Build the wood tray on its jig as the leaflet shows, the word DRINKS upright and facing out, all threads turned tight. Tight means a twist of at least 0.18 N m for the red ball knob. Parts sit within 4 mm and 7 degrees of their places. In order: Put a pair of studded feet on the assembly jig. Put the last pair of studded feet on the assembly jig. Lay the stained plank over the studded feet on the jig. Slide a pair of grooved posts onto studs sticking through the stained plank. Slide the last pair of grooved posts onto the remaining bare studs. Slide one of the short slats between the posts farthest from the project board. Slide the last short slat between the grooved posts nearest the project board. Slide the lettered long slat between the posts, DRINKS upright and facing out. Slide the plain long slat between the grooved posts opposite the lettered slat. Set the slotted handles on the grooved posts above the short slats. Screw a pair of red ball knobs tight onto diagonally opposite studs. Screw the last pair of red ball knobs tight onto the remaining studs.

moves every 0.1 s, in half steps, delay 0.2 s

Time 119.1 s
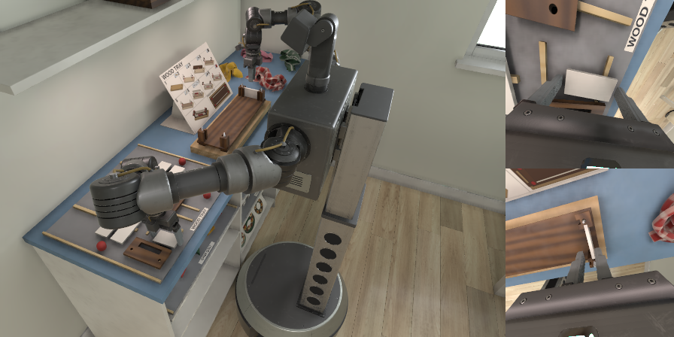C542 R502698631500600500538500593020e561618622 L436733415512599495592487462097e434632367

L500500500500500500490
L500500500500500500490
L500500500500500500490
hold
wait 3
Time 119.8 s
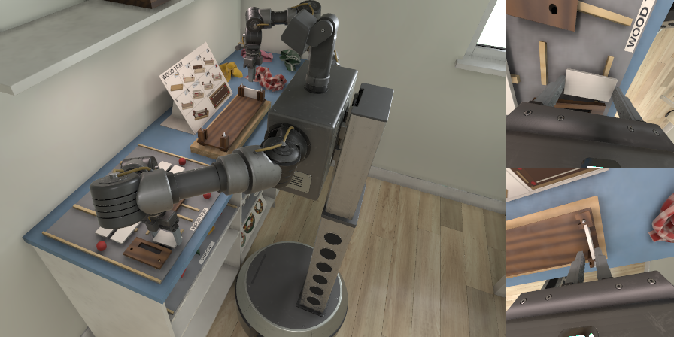C542 R502698631500600500538500593020e561618622 L436733416512599495592487462085e434632368

R497480492498500500506 L502476504502500500500
R490462477496500502500e499474494 L503452514506500501500
R479464444494500503500e493466491 L508438547516498497500
R467480413490500505500e487476493 L515442584527498492500
R457488396485500507500e480488494 L517446606533498489500
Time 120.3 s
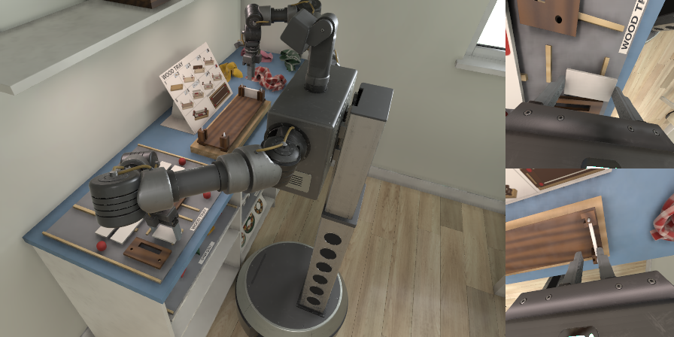C542 R501695629499600498538502593026e560615621 L436728417512599497592488462085e435630366

R455492394483500507500e474492494 L516452614535498489500
R455492394483500507500 L518452616537498489500
R455490390483500507500 L520452616537498491500
R457488390483500507500 L518450614539496491500
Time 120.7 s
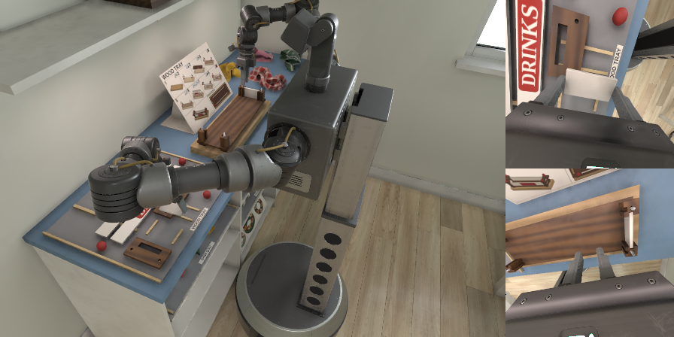C542 R494692609495599490538511592026e557611620 L439717437518597518592490461085e434627368

R457488390481500506500 L518450614539496489500e492510519
R455490392481500506500 L518450614539498489500e490512523
R455490392483500507500 L516450616537498489500e486518527
R455490392483500507500 L516450616539498489500e485526529
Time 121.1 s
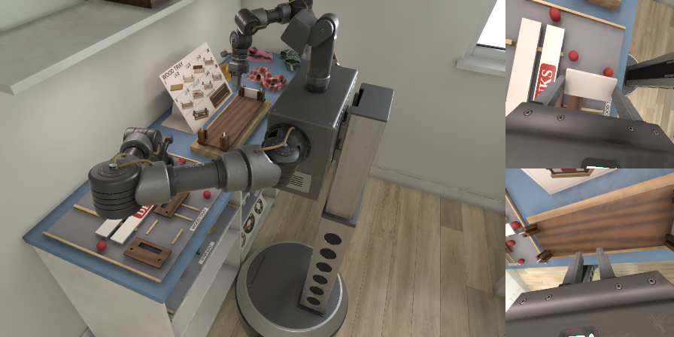C542 R484689584491597478537524590026e549611618 L443705463524586545592495461085e433628371

R455490390483500509500 L516450610537496491500
R455488390483500509500 L512458587531496493500
R455488390483500507500 L510470565523498494500
R453488390481500506500 L505484535
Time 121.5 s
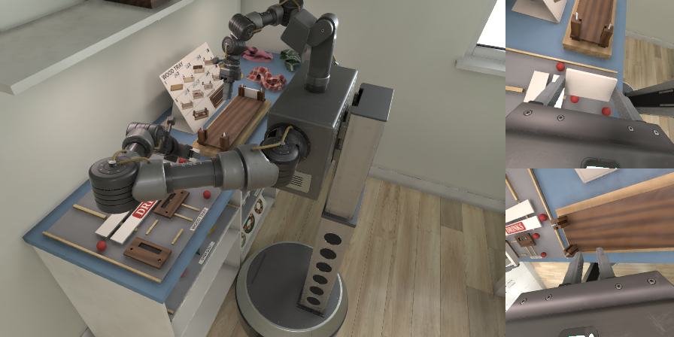C542 R476687565487594469536534587026e539610615 L446696484528572563592498461085e429632378

R453488392483500509500 L501494512506498499500
R455488390483500509500e438506471
R457486390483500507500e437506466
R455486392483500507500e435512464 L500500498
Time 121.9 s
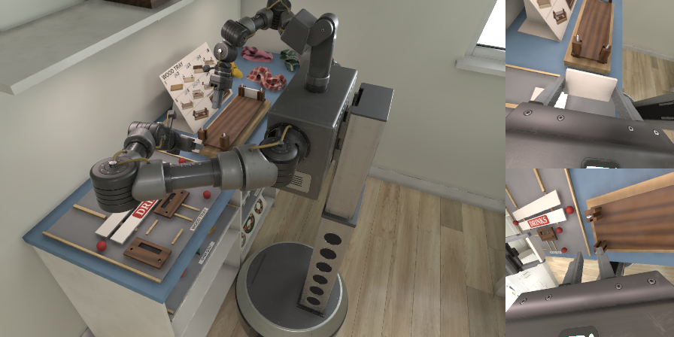C542 R466685539482589457534546582026e526612610 L447692493529564571593500463085e428635381

R455488392483500509500e435514460
R455488394483500509500e436516456
R457488398483500507500e440518457
R465488415486500505500e451514462
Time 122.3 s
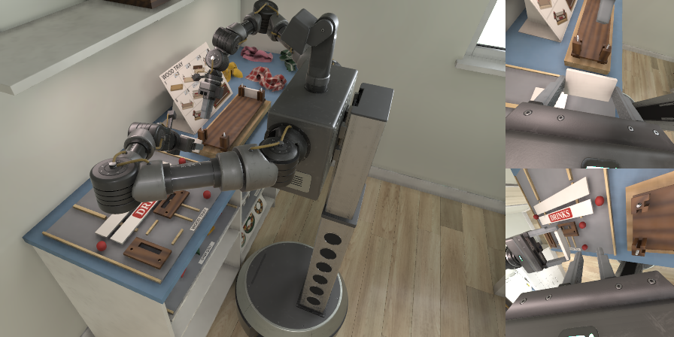C542 R457682517479582448531557576026e513613602 L447692492529564571593500463085e428635381

R475492440490500505500
R487496469
hold
hold
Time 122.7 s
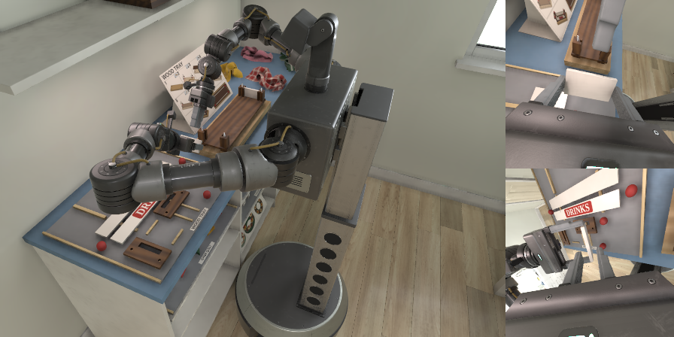C542 R451680501477577441529564571026e502616594 L447692492529564571593500463085e428635381

hold
hold
hold
hold
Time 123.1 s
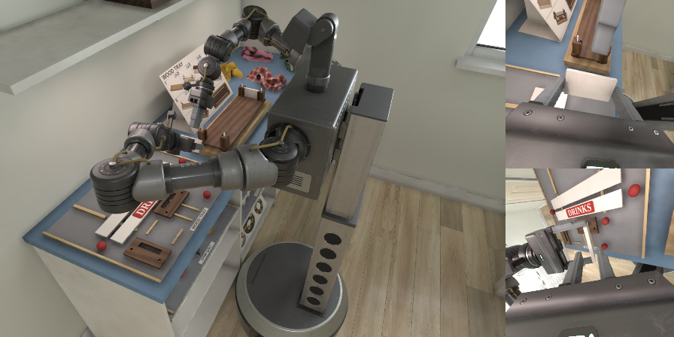C542 R451680501476577440529564571026e502616594 L447692492529564571593500463085e428635381

hold
R497512490504500498500
R492524479506500497500
R490528473506500497500
R490528475504500498500
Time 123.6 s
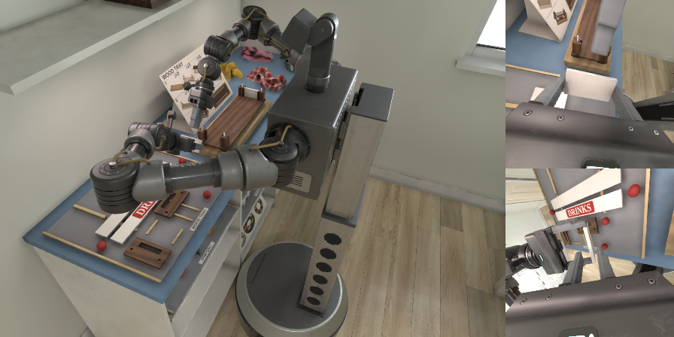C542 R450681501476577441529563572026e501616593 L447692493529564571593500463085e428635381

R492528479
R494528481
R493524483
R495524484
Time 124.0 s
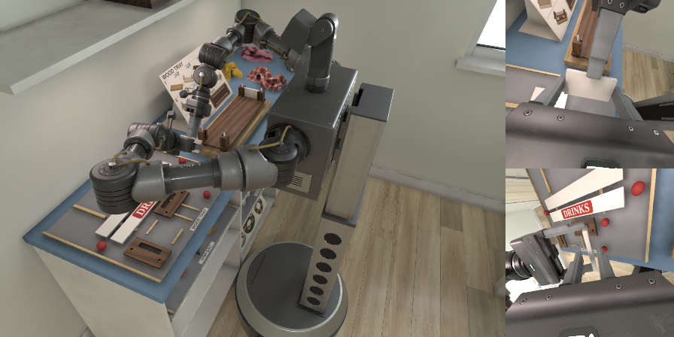C542 R448687495478580444530561574026e495619587 L447692492529564571593500463085e428635381

R497514490
hold
hold
R502500500500500500474
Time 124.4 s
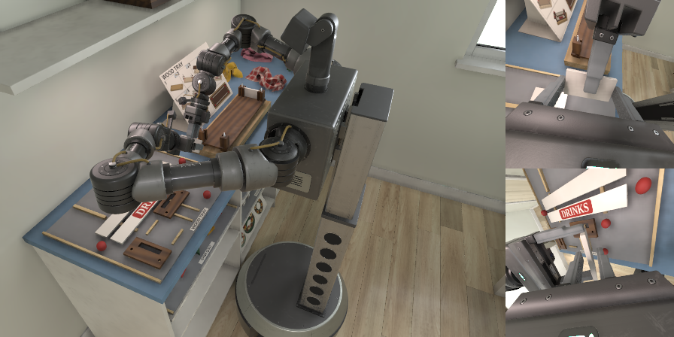C542 R447692492478580444530561574026e492622584 L447692492529564571593500463085e428635381

hold
hold
hold
hold
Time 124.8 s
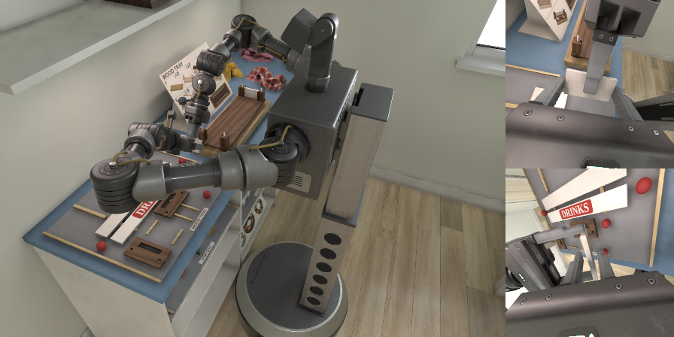C542 R447692492478580444530561574026e492622584 L447692492529564571593500463085e428635381

hold
hold
hold
hold
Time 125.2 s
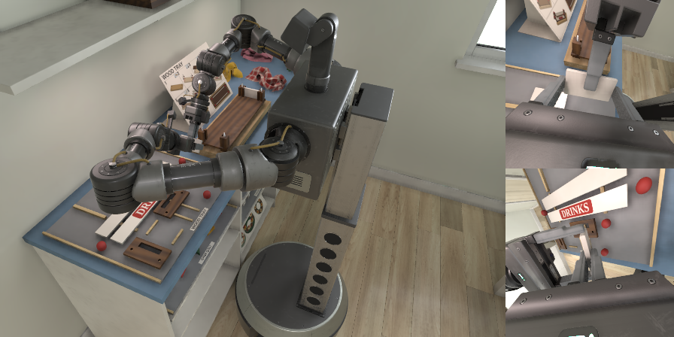C542 R447692492478580444530561574007e492622584 L447692492529564571593500463085e428635381

L500500500498500502500
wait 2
L500500500500500500515
hold
L500500500
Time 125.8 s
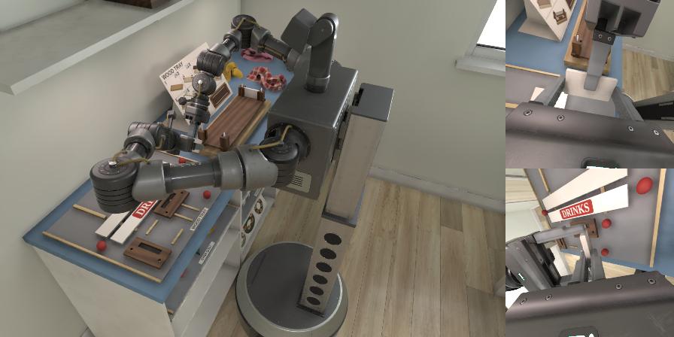C542 R447692492477579443530561573007e492622585 L447692492529564571593500462085e428635381

hold
L500498498
L495486486
L487472469
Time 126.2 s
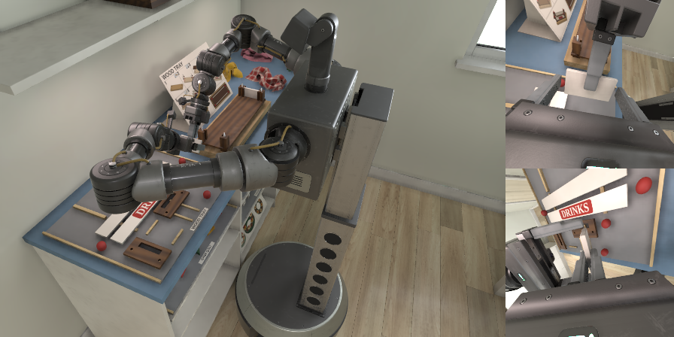C542 R447692492478580444530561574007e492622584 L447692492529564571593500462100e428635381

L478456448498500502500
R502498502 L470454431496500502460
R508500519 L458480430485500507460
R515502539 L450518433475500510460e512464483
